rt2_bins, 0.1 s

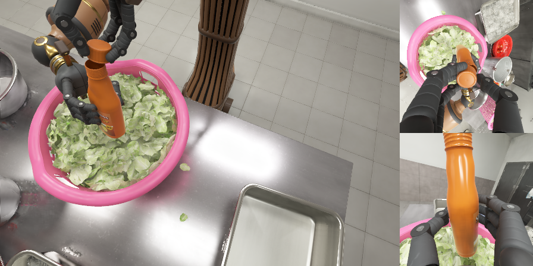R 807 4 480, 35 93 4, 89 -35 31, 43, tips 0 -34 145, 23 26 146, 0 26 146, -23 25 146. L 749 24 616, 45 -13 -88, 76 -46 46, 33, tips 0 26 144, 23 -7 146, 0 -24 146, -23 -10 147. Camera 925 277 888, -34 -12 -93, -39 92 3

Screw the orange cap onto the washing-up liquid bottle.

0 128 128 128 128 128 128 199 128 128 128 128 128 128 128 128 128 128 128 128 129 127 126 129 127 128 218 128 128 128 128 128 128 128 128 128 128 128 128
